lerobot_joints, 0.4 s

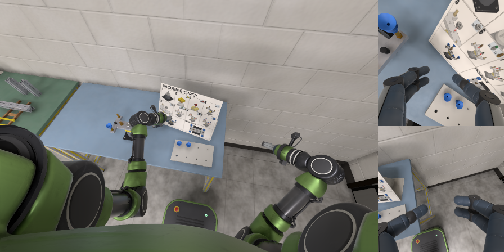R joints 35 -12 137 52 -102 75, 443 -330 332, 59 -13 -80, -20 -98 1, 44, tips 0 -31 129, 12 30 131, -12 30 131. L joints 14 -1 102 43 -69 95, 571 260 182, 40 5 -92, 48 -86 16, 44, tips 0 31 145, 12 -30 147, -12 -30 146. Torso joints 828. Base. Camera 99 12 969, 51 9 -85, 18 -98 0
{"right_j1.pos": 34.9, "right_j2.pos": -12.1, "right_j3.pos": 136.9, "right_j4.pos": 51.9, "right_j5.pos": -101.8, "right_j6.pos": 75.0, "right_grip.pos": 35, "right_thumb_x.pos": 0.0, "right_thumb_y.pos": -30.9, "right_thumb_z.pos": 129.3, "right_index_x.pos": 11.5, "right_index_y.pos": 29.9, "right_index_z.pos": 130.8, "right_middle_x.pos": -11.5, "right_middle_y.pos": 30.1, "right_middle_z.pos": 131.0, "left_j1.pos": 13.5, "left_j2.pos": -0.6, "left_j3.pos": 102.0, "left_j4.pos": 43.3, "left_j5.pos": -69.5, "left_j6.pos": 95.4, "left_grip.pos": 35, "left_thumb_x.pos": 0.0, "left_thumb_y.pos": 30.7, "left_thumb_z.pos": 145.0, "left_index_x.pos": 11.5, "left_index_y.pos": -30.0, "left_index_z.pos": 146.6, "left_middle_x.pos": -11.5, "left_middle_y.pos": -29.9, "left_middle_z.pos": 146.4, "t1.pos": 828.2, "forward.pos": 0.0, "left.pos": 0.0, "turn_left.pos": 0.0}

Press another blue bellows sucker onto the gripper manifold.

{"right_j1.pos": 34.8, "right_j2.pos": -12.0, "right_j3.pos": 136.8, "right_j4.pos": 51.9, "right_j5.pos": -101.8, "right_j6.pos": 75.0, "right_grip.pos": 35, "right_thumb_x.pos": 0.0, "right_thumb_y.pos": -30.7, "right_thumb_z.pos": 129.2, "right_index_x.pos": 11.5, "right_index_y.pos": 30.0, "right_index_z.pos": 130.8, "right_middle_x.pos": -11.5, "right_middle_y.pos": 30.2, "right_middle_z.pos": 131.0, "left_j1.pos": 0.6, "left_j2.pos": -2.1, "left_j3.pos": 98.7, "left_j4.pos": 40.8, "left_j5.pos": -69.4, "left_j6.pos": 97.0, "left_grip.pos": 35, "left_thumb_x.pos": 0.0, "left_thumb_y.pos": 30.8, "left_thumb_z.pos": 145.0, "left_index_x.pos": 11.5, "left_index_y.pos": -29.6, "left_index_z.pos": 146.6, "left_middle_x.pos": -11.5, "left_middle_y.pos": -30.1, "left_middle_z.pos": 146.4, "t1.pos": 828.2, "forward.pos": -0.1, "left.pos": 0.0, "turn_left.pos": 0.0}
